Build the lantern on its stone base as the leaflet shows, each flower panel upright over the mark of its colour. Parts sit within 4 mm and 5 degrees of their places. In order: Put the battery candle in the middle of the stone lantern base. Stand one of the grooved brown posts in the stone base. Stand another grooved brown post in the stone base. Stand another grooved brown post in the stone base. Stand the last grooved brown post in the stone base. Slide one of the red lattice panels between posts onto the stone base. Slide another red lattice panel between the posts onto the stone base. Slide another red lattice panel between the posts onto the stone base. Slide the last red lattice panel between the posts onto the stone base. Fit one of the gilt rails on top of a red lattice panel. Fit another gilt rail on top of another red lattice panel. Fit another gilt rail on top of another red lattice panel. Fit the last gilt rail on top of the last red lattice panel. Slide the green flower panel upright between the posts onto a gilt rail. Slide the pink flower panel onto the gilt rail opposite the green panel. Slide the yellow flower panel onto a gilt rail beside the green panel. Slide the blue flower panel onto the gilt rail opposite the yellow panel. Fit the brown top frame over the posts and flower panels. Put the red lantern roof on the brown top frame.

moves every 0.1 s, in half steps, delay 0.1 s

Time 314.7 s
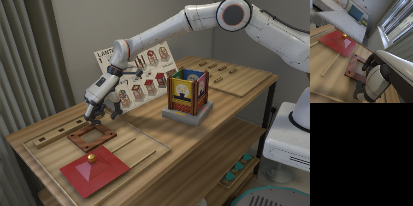C529 R440633457499600499424499436025t524534655i523599656m509562606r486557594l470555585e556537451

R492516499498486502500
R496510500500492500500
R500504500500496500500
hold
hold
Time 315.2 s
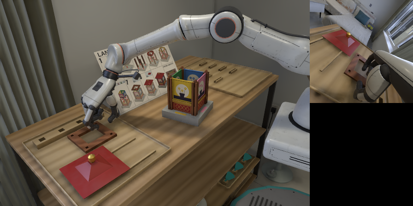C529 R439636457499600499429498430025t524534655i523599656m509562606r486557594l470555585e554543452

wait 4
R500496500
hold
hold
hold
R502500500
R500502500
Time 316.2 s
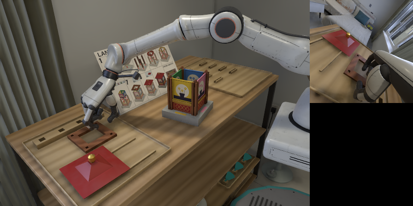C529 R438636457499600499429498430025t524534655i523599656m509562606r486557594l470555585e553543452

R500506500
R500508502
R500508502
R500508502
R502508500
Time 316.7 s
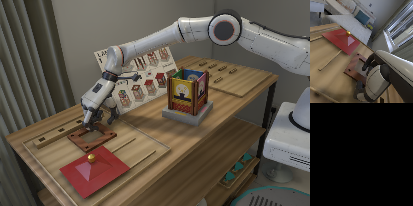C529 R438639457499600499429498430025t524534655i523599656m509562606r486557594l470555585e553545452

R502508500
R502506500
R502506502
R502508502
R502510502
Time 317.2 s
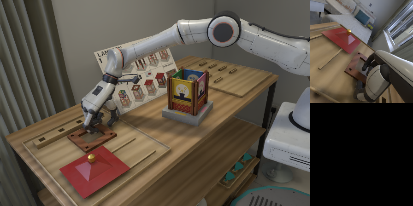C529 R438641457499600499429498430025t524534655i523599656m509562606r486557594l470555585e552547453

R502508500
R504508500
R504506500
hold
R502498500
